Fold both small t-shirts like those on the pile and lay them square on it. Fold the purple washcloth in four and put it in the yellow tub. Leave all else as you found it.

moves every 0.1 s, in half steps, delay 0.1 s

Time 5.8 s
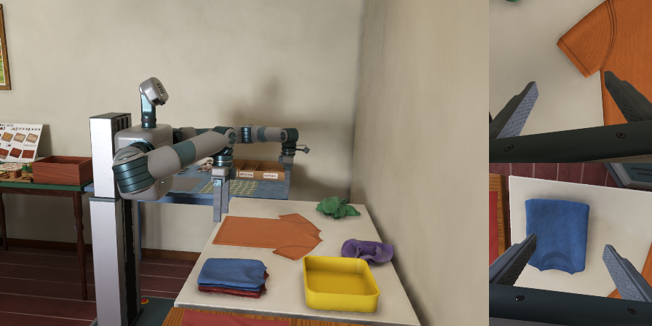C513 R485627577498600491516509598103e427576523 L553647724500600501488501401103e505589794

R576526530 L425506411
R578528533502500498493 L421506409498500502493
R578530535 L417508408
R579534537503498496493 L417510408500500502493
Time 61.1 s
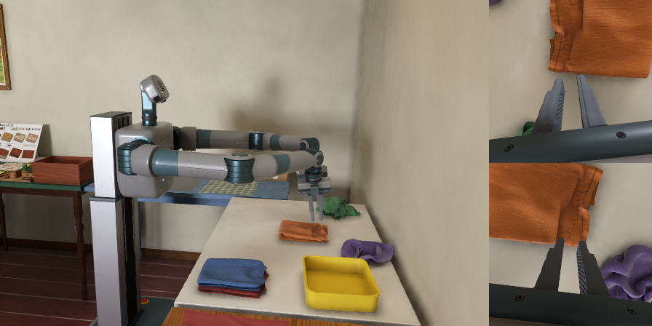C513 R576653647514598513599488488021e497587589 L580651685512599488401511495021e517591757

R424472492496502515500 L432460597512460516500
R424480494494502513504 L432468597512462516504e483476568
R428486497494500513500 L435476591510464514500
R433490500496500512500 L439484579510468514500
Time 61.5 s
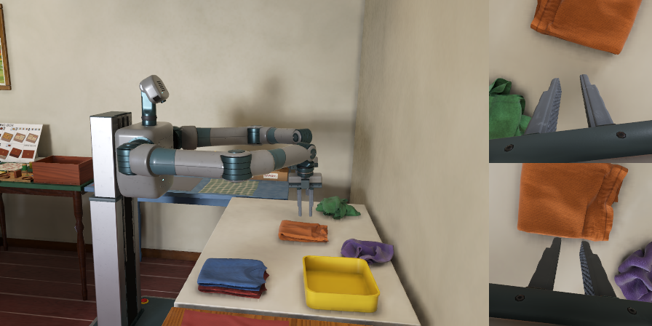C513 R563649645506599510599495487030e495583584 L568644701505600496404504472031e515587770

R456494499 L457492552507478509500
R476498498499500506500 L478496525
hold
hold
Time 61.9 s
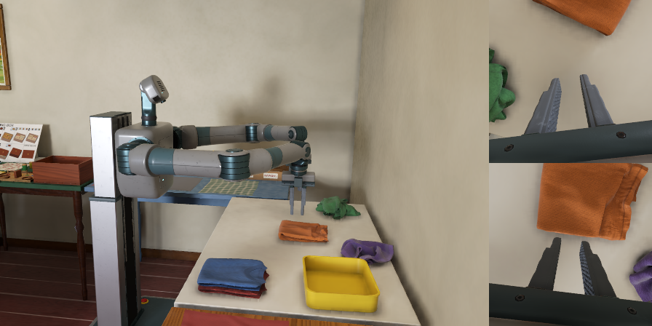C513 R556648645502600509599499488030e493582581 L562643710501600500408501461031e512585779

L498498500
hold
hold
R492500515499500496500 L496496515500492500503
R483504528497502491504 L492496535500482500508
